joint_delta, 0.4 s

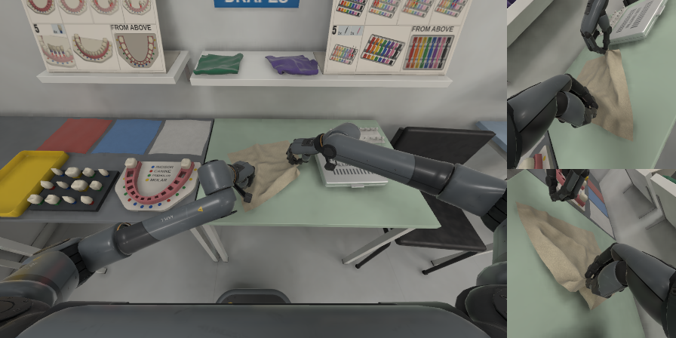R joints 45 64 -62 104 78 -35 -23, 599 -167 860, 17 -1 -99, 43 90 7, 0, tips 17 43 121, 24 57 124, 6 55 123, -14 43 57. L joints 23 40 -56 123 13 -68 45, 484 27 868, 6 -1 -100, -88 47 -6, 0, tips 17 -46 120, 24 -56 124, 6 -52 122, -14 -43 56. Torso joints 673. Base. Head 0 52. Camera 128 0 1420, 61 0 -79, 0 -100 0

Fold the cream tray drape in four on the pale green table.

R502496500494504498496500t501510496i499493498m500496498r500500500 L502499501496504501499500t500504503i500503501m500501502r500503510 B499500500
